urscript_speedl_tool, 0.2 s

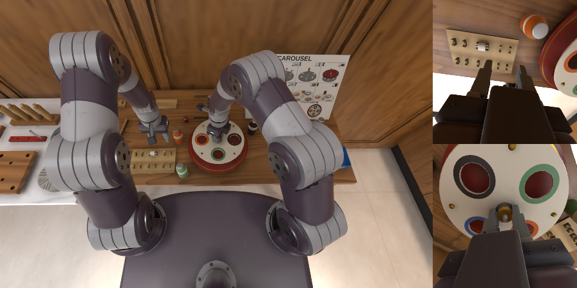R 8 733 420, 0 100 0, -48 0 -88, 26. L -222 701 398, 0 100 -1, 100 0 0, 45. Base. Head 0 62. Camera 844, 0 88 47, 100 0 0

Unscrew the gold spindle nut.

speedl(in_tool([0.000, 0.000, 0.000, -0.03, 0.00, -2.20]), a=5) # right
rq_move(204) # right
speedl(in_tool([0.000, 0.000, 0.000, 0.00, 0.00, 0.00]), a=5) # left
rq_move(133) # left
set_base([0.000, 0.000, 0.00])
set_head([0.00, 0.00])
